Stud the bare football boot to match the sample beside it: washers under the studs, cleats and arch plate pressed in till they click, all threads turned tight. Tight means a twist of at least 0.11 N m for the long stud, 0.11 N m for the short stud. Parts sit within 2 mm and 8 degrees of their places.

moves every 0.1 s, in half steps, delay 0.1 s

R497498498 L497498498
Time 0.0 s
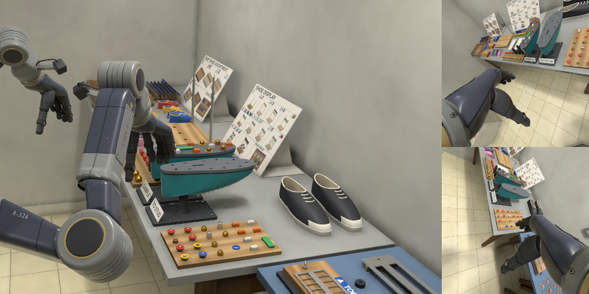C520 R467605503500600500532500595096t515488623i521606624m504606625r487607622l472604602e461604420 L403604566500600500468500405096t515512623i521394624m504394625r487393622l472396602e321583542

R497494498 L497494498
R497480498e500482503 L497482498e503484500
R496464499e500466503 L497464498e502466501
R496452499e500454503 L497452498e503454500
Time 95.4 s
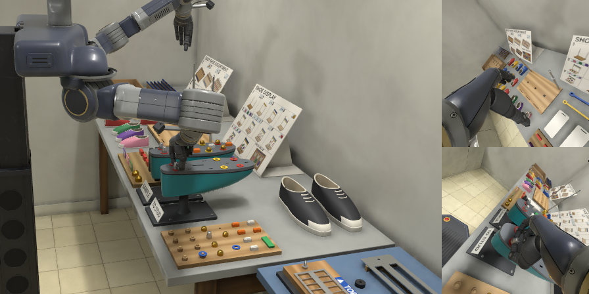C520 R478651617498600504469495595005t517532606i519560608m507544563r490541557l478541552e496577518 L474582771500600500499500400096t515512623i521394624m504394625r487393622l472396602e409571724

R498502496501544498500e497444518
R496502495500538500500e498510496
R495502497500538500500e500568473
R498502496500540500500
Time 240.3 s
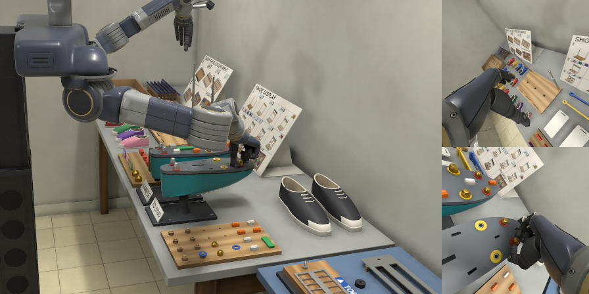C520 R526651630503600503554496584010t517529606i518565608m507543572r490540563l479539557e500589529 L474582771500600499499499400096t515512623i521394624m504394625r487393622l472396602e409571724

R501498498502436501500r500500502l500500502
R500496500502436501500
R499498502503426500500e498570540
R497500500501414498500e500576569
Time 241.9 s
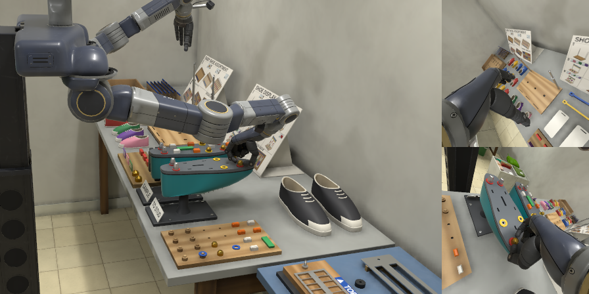C520 R526651631495600503414495550010t517529606i518565608m507544574r490540566l478539559e501597565 L474582771500600499499499400096t515512623i521394624m504394625r487393622l472396602e409571724

R498500496500504500500
R498500496500508500500t500499499i500499499
R498500496500512500500t501503498i501496498m500500498r500500498l501500499
R498500496500520500500t501507496i501492496m500500497r500500497l501500497
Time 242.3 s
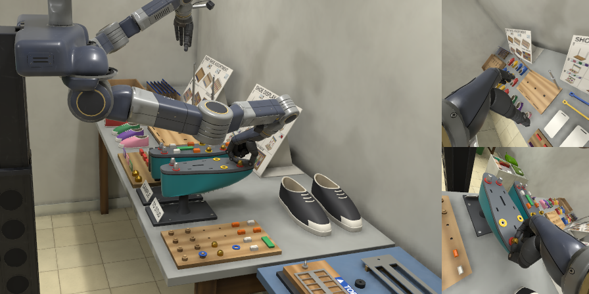C520 R526651631495600502415495553006t517532607i518561608m507544574r490540566l478539559e501597564 L474583771500600499499499400096t515512623i521394624m504394625r487393622l472396602e409571724

R498498496501538498500t502509496i502492496m500500497e503512444
R499498494501560498500t502509496i502491496m500500497r500500497
R499500494500584500500t501506498i501494498m500500497r500500497l501500498
R499500494500600500500t501507497i501493497m500500497l501501498e485518391
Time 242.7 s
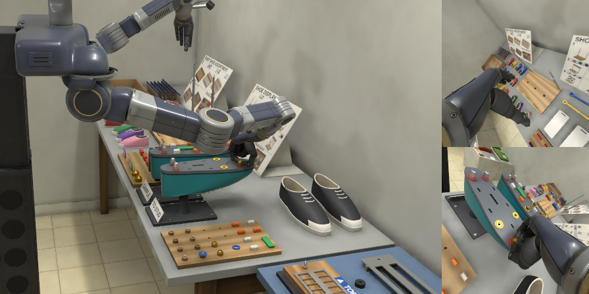C520 R527651631497600503433495575005t517532606i519560607m507544570r490540563l479540556e502600552 L474583771500600499499499400096t515512623i521394624m504394625r487393622l472396602e409571724

R499498494503596500500t501508497i501492497m500500497r500500497l500500498
R498498496503586500500t501508496i501491496m500500497l500500498
R498500496500580500500t502508496m500500497r500501497l500500498
R498500496500576500500m500500497l500501498
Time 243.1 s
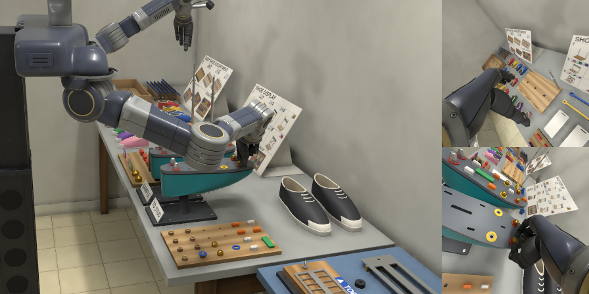C520 R527651631500600505497495600004t517533606i518560608m507544567r490540560l479540554e498602532 L474582771500600499499499400096t515512623i521394624m504394625r487393622l472396602e409571724

R498500496501572498500r500501498l500501498
R497500498501570498500e502494501
R497500498500574500500m500501499r500501499l500501499
R497500498500578500500
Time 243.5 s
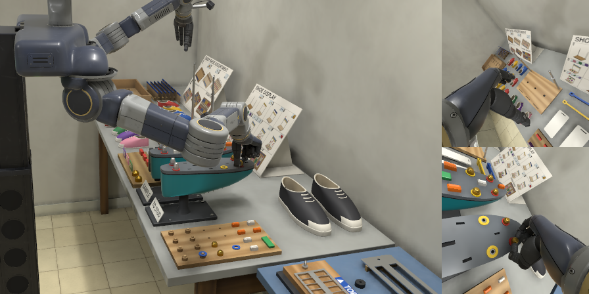C520 R527651630502600504549495587004t517533606i518560608m507544564r490541557l478541552e498598527 L474582771500600499499499400096t515512623i521394624m504394625r487393622l472396602e409571724

R497500498498580499500e512512553
R497500498498592499500r499501499
R497500498498608499500e513514605
R498500499498614499500
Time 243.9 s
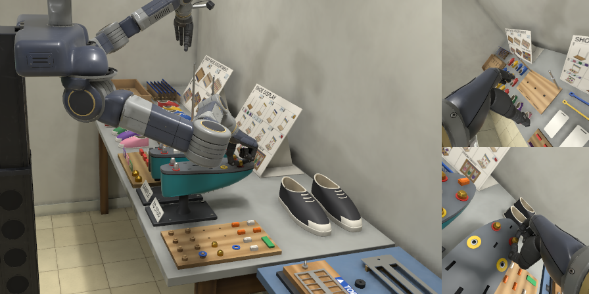C520 R527651630504600502590496542005t517533606i518560608m507545563r490542556l478542551e500602537 L474582771500600499499499400096t515512623i521394624m504394625r487393622l472396602e409571724

R497500500498614499500e497512628
R498500499498614499500
R498500499498608499500
R498500499497590500500e480492594
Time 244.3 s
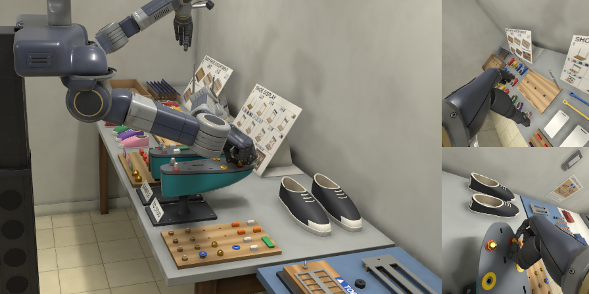C520 R526651630504600499592496460005t517533606i518560608m507545563r490542556l478542551e500605562 L474582771500600499499499400096t515512623i521394624m504394625r487393622l472396602e409571724

R498500499497566500500e491464567
R501500498498538499500e498464540
hold
hold
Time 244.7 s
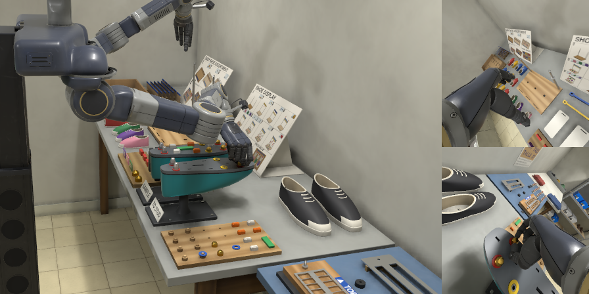C520 R525651630503600496561495421005t517533606i518560608m507545563r490542556l478542551e497601576 L474583771500600499499499400096t515512623i521394624m504394625r487393622l472396602e409571724

hold
R501500498499494502500t502506497i501493496
R501500498499484502500t501502499i501497499
R502498497500464500500t500499500i500501500
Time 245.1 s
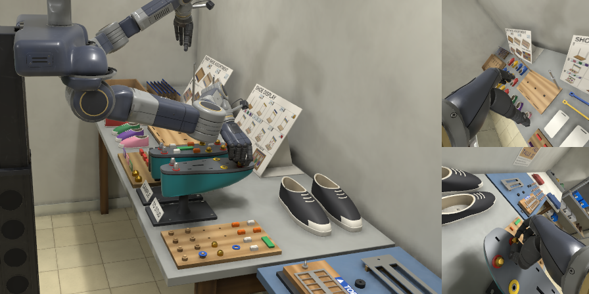C520 R525651630503600496563495423005t517533606i518560608m507545563r490542556l478542551e497600576 L474582771500600499499499400096t515512623i521394624m504394625r487393622l472396602e409571724

R502498497498440499500t500497501i500502500
R502500497498414499500t499496500i499503500e521486422
R502500497500396500500
R501498496500388500500e515480383
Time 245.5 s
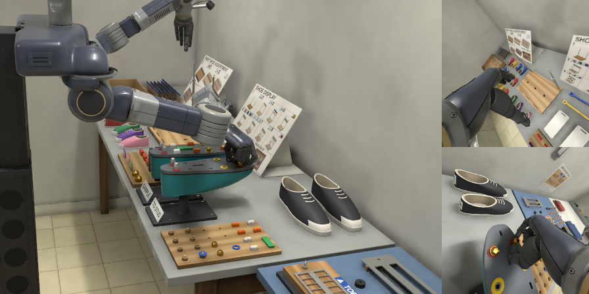C520 R526651630505600498593495464010t517529607i518563608m507545563r490542556l478542551e501599565 L474583771500600499499499400096t515512623i521394624m504394625r487393622l472396602e409571724

R501498496500386500500i500502500m500500501r500500501
R500498497500388500500t501501500m500499505r500500503l501498502e495478386
R500498500500392500500m500500506r500499504l501497503
R500498500502406501500m500500506r500498507l500499504e490468429
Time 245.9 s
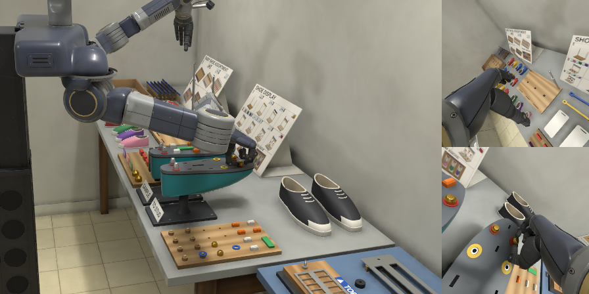C520 R526651630505600501589495545011t516529606i518565608m507544566r490542558l478541552e502595540 L474582771500600499499499400096t515512623i521394624m504394625r487393622l472396602e409571724

R503496500502422501500m499500506l500499503
R503496500502432501500r500500504
R501498498502436501500m500499503r500500502l501500502e496490482
R503498500503438500500r500500502l501500502
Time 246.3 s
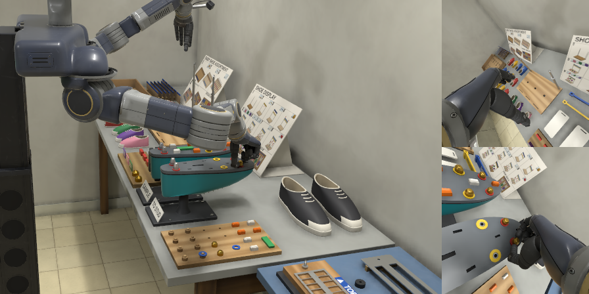C520 R526651630502600503550496587010t517529606i518565608m506544573r490540564l478539556e500589529 L474583771500600499499499400096t515512623i521394624m504394625r487393622l472396602e409571724

R503498500503438500500m500500501
R500498500502436501500m500500501l500500502
R497498500500426500500e496570537
R497498500501414498500l500500502e498578568
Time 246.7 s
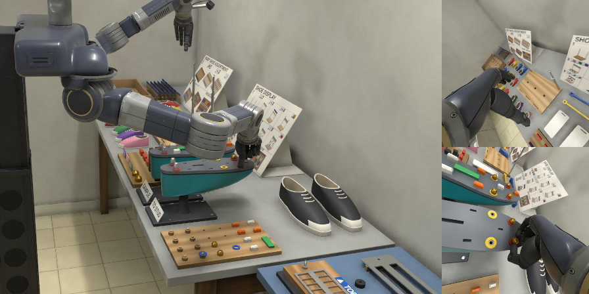C520 R527651631500600505497495600010t517529606i518565608m506544574r490540566l478539558e499599532 L474582771500600499499499400096t515512623i521394624m504394625r487393622l472396602e409571724

R497502498500406500500
R497502498498400499500
R496498502500402500500
R494496501500416500500
